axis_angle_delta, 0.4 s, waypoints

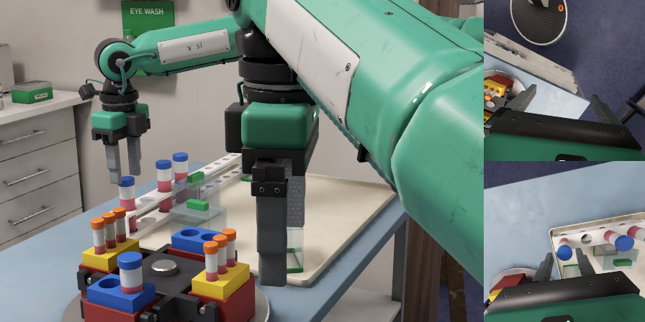R 756 -264 990, -1 0 -100, -29 -96 1, 46. L 379 328 1133, 0 0 -100, 0 100 0, 110. Base. Camera 306 843 1354, 20 -94 -28, -98 -20 -2

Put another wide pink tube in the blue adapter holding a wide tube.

right position: -0.1 0.0 -1.4; rotation: 0.83 -0.47 0.29 0.1
left position: 0.0 0.0 0.0
base: 0.0 0.0 0.0
